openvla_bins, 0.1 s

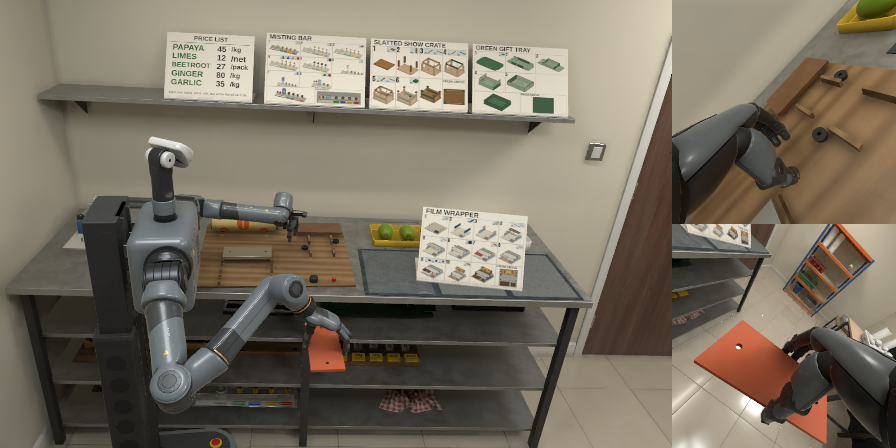R -32 329 1460, -6 90 43, 99 -1 15, 84, tips 17 -3 124, 28 97 125, 6 97 125, -17 98 121. L -191 48 2287, -8 90 43, -15 41 -90, 43, tips 17 -17 124, 26 -77 125, 6 -77 125, -13 -40 67. Base. Camera 1131, 6 -90 -43

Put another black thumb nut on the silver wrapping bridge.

128 128 128 128 128 128 185 128 128 128 128 128 128 128 128 128 128 128 128 141 128 134 128 132 130 105 128 129 128 128 128 128 128 128 128 128 128 128 128 128 128
